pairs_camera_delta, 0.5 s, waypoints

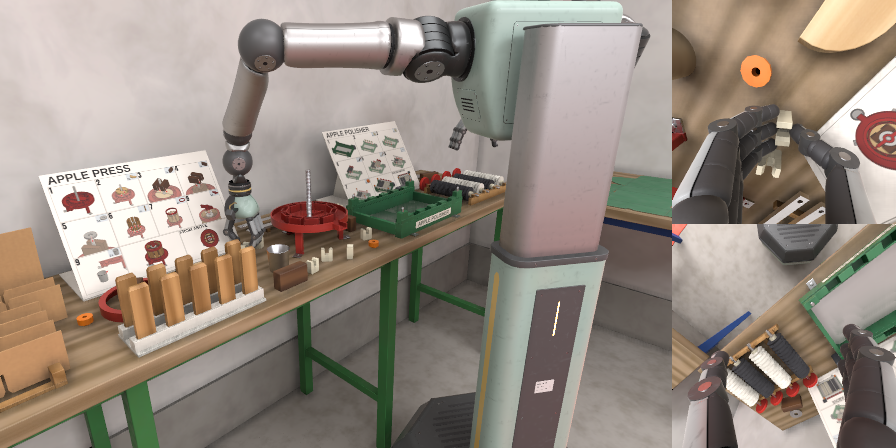R 473 -275 1517, 1 94 34, -98 7 -16, 126, tips 0 -75 145, 23 74 147, 0 74 147, -23 74 147. L -252 58 1224, 1 94 33, -98 -6 20, 13, tips 0 15 145, 23 -14 146, 0 -15 147, -23 -14 146. Base. Camera 499, -1 -94 -34

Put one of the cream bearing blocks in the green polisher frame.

R: position x=+0 y=+0 z=+0 rotation rx=+0.0 ry=+0.0 rz=+0.1 | L: position x=+1 y=-9 z=-1 rotation rx=+0.0 ry=+0.5 rz=+0.1 grip=-13 thumb thumb_x=+0 thumb_y=-3 thumb_z=-1 index index_x=+0 index_y=+1 index_z=+0 middle middle_x=+0 middle_y=+3 middle_z=-1 ring ring_x=+0 ring_y=+1 ring_z=+0
